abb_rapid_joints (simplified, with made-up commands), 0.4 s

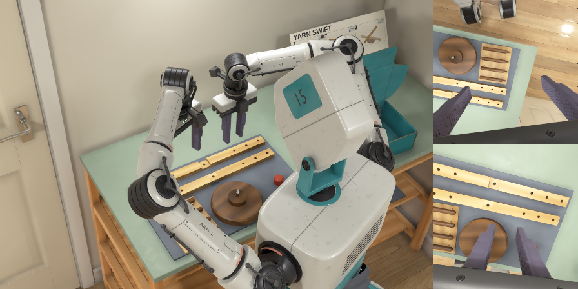R joints 124 39 -118 96 -65 83 -117, 473 -212 941, -1 0 -100, -25 -97 0, 38. L joints 133 19 -104 81 -51 97 -120, 435 73 1088, 0 0 -100, 0 100 0, 128. Torso joints 272. Base. Camera -338 911 2284, 43 -56 -71, -77 -63 3
T_ROB_R: MoveAbsJ [124.0,39.3,-118.2,96.0,-64.6,83.2,-116.9], v10, fine, tool0;
T_ROB_R: g_MoveTo 38.0;
T_ROB_L: MoveAbsJ [132.6,18.7,-104.0,81.4,-50.6,97.3,-119.7], v10, fine, tool0;
T_ROB_L: g_MoveTo 128.0;
Set_torso [272.1];
Set_base [0.0,0.0,0.0];

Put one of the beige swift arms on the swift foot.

T_ROB_R: MoveAbsJ [112.5,33.8,-120.4,83.9,-69.0,75.4,-113.3], v300, fine, tool0;
Set_base [-0.1,0.0,0.0];
